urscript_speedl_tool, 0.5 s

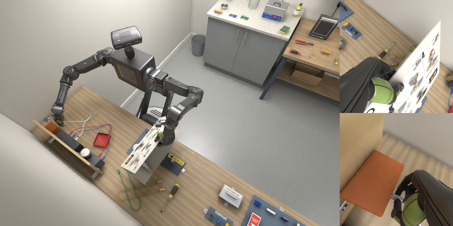R -939 1300 709, 7 94 -34, -81 25 53, 0, tips 15 37 104, 18 58 109, 7 45 63, -10 43 55, -22 42 50. L -123 960 421, -67 72 18, -31 -50 81, 0, tips 22 -46 121, 23 -59 124, 6 -52 122, -10 -43 56, -22 -42 51. Base. Camera 1364, -5 85 53, 100 5 0

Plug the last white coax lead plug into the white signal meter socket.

speedl(in_tool([-0.017, 0.001, -0.003, 0.00, 0.00, 0.00]), a=5) # right
rq_move(253) # right
set_thumb([0.000, 0.000, 0.003]) # right
set_index([0.000, 0.000, 0.000]) # right
set_middle([0.000, 0.000, 0.000]) # right
set_ring([0.000, 0.000, 0.000]) # right
set_little([0.000, 0.000, 0.000]) # right
speedl(in_tool([0.000, 0.000, 0.000, 0.00, 0.00, 0.00]), a=5) # left
rq_move(255) # left
set_thumb([0.000, 0.000, 0.000]) # left
set_index([0.000, 0.000, 0.000]) # left
set_middle([0.000, 0.000, 0.000]) # left
set_ring([0.000, 0.000, 0.000]) # left
set_little([0.000, 0.000, 0.000]) # left
set_base([0.000, 0.000, 0.000])
